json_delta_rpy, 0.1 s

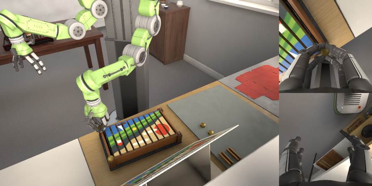R 349 -386 235, 0 0 -100, 0 100 0, 126, tips 18 -74 147, 18 74 147, -18 74 147, -18 -74 147. L 504 67 74, 0 0 -100, 9 -100 0, 0, tips 19 4 146, 18 -6 146, -18 -6 146, -18 5 146. Base. Camera 1009 426 721, -75 -24 -61, -28 96 -3

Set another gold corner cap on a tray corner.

{"left": {"thumb": {"thumb_x": 0.1, "thumb_y": 7.6, "thumb_z": 2.5}, "index": {"index_x": 0.0, "index_y": -8.6, "index_z": 3.5}, "middle": {"middle_x": 0.0, "middle_y": -8.6, "middle_z": 3.5}, "ring": {"ring_x": 0.0, "ring_y": 8.6, "ring_z": 3.5}}}
